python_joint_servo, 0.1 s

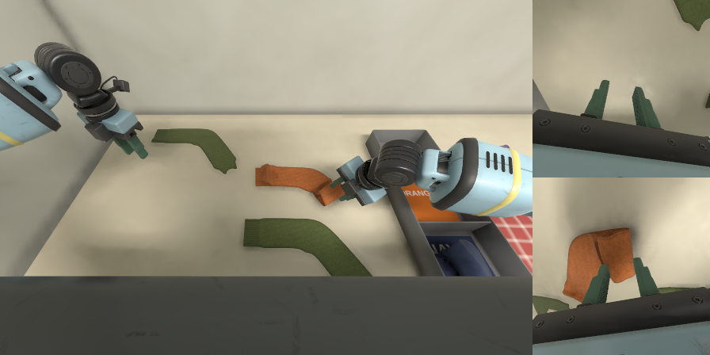R joints 93 56 -90 118 62 -64 122, 472 -214 861, 29 20 -94, -78 -52 -35, 37. L joints 103 56 -77 95 86 -95 19, 523 344 974, 1 -1 -100, -33 -94 1, 36. Torso joints 443. Base. Head 0 54. Camera 166 0 1346, 59 0 -81, 0 -100 0
right.servo_j([1.628, 0.984, -1.566, 2.065, 1.091, -1.113, 2.138])
right.gripper.move(0.037)
left.servo_j([1.805, 0.974, -1.344, 1.651, 1.492, -1.663, 0.324])
left.gripper.move(0.036)
torso.move(0.443)
base.move(0.000, 0.000, 0.000)
head.move(0.001, 0.940)

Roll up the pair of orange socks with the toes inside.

right.servo_j([1.596, 0.972, -1.602, 2.040, 1.018, -1.047, 2.188])
